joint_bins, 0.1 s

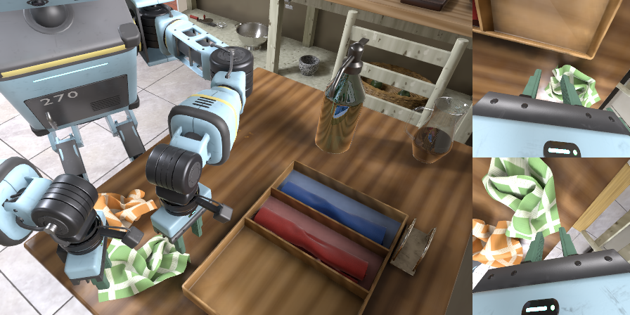R joints 122 12 -82 65 84 -96 -19, 627 -73 827, 0 -1 -100, 95 -32 1, 31. L joints 126 16 -89 66 -89 92 -105, 632 97 827, 0 0 -100, 42 -91 0, 39. Torso joints 283. Base. Camera 1019 5 1446, -63 33 -71, 47 88 0

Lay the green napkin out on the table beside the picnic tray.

127 129 128 130 127 129 131 72 127 127 128 126 127 127 128 90 128 128 128 128
